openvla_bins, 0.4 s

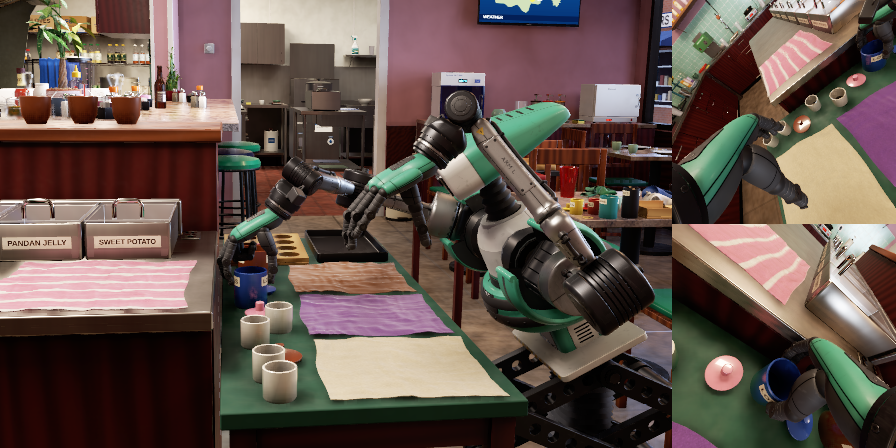R -168 104 1497, -1 99 16, -99 1 -12, 59, tips 15 7 124, 23 81 125, 6 81 125, -10 40 66, -22 39 60. L 80 24 1181, -2 98 18, 99 0 14, 96, tips 15 12 123, 21 -106 124, 4 -106 125, -13 -107 122, -28 -104 102. Base. Camera 432, 2 -98 -18

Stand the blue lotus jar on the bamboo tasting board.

128 128 128 128 128 128 109 129 144 126 128 119 127 128 119 126 128 128 124 129 128 125 128 128 128 128 128 128 255 128 128 128 128 128 128 128 128 128 128 128 128 128 128 128 128 128 128
